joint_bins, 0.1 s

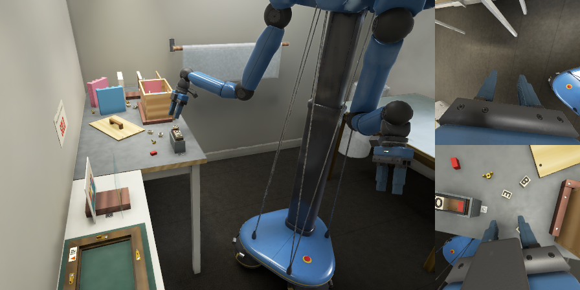R joints 73 14 90 20 -91 -62, 295 -655 109, 39 -9 -92, -15 -99 3, 44. L joints 30 -13 137 0 -94 115, 381 392 210, 43 25 -87, -46 -77 -45, 44. Torso joints 806. Base. Camera 1226 433 717, -67 -56 -49, -65 76 2

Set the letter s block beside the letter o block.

132 133 119 133 124 111 119 128 128 128 128 128 128 119 128 128 128 128
